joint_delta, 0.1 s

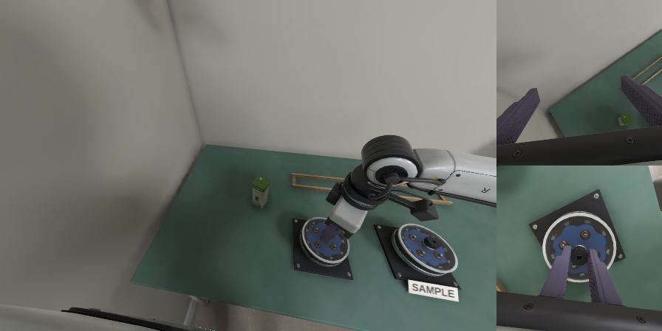R joints 89 47 -94 123 -93 87 -160, 368 -165 89, 0 0 -100, -83 55 0, 26. L joints 151 -16 127 45 -110 -94 137, 587 183 602, 57 -31 -76, -48 -88 0, 128. Torso joints 395. Base. Camera 151 13 518, 71 11 -70, 16 -99 0

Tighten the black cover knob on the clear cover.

R491501510503496507777490 L501499500501500500499500 B500500500
